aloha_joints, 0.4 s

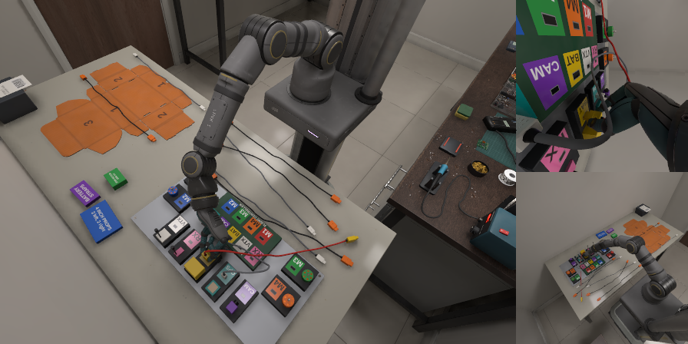R joints 4 60 11 75 -100 -37 7, 651 150 47, 65 12 -75, -7 99 10, 7, tips 15 24 104, 13 50 106, 6 38 52. Torso joints 578. Base. Camera 747 357 696, -45 -36 -82, -67 74 5
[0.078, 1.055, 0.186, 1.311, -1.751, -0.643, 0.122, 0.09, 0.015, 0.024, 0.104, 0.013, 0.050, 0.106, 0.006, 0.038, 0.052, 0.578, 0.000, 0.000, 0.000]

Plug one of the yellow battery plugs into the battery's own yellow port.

[0.077, 1.060, 0.185, 1.307, -1.751, -0.643, 0.123, 0.00, 0.018, 0.046, 0.096, 0.017, 0.028, 0.096, 0.006, 0.038, 0.052, 0.578, 0.000, 0.000, 0.000]
